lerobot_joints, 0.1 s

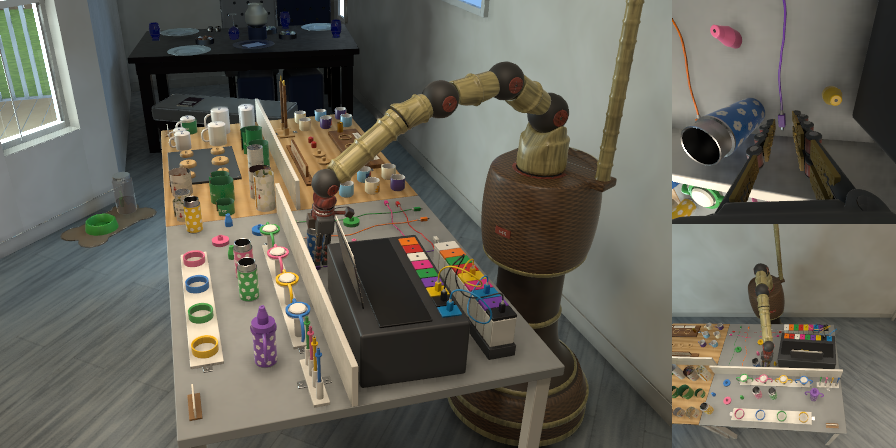R joints 15 55 31 38 -15 57 18, 774 -258 58, -5 -21 -98, 41 89 -21, 28. Torso joints 291. Base. Camera 1840 1162 1102, -55 -69 -47, -78 63 -1
{"j1.pos": 14.8, "j2.pos": 54.9, "j3.pos": 30.6, "j4.pos": 38.1, "j5.pos": -15.0, "j6.pos": 56.7, "j7.pos": 18.3, "grip.pos": 21, "t1.pos": 291.4, "forward.pos": 0.0, "left.pos": 0.0, "turn_left.pos": 0.0}

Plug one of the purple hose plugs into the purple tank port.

{"j1.pos": 14.7, "j2.pos": 54.9, "j3.pos": 30.6, "j4.pos": 38.2, "j5.pos": -15.0, "j6.pos": 56.9, "j7.pos": 17.9, "grip.pos": 21, "t1.pos": 291.4, "forward.pos": 0.1, "left.pos": 0.1, "turn_left.pos": 0.0}
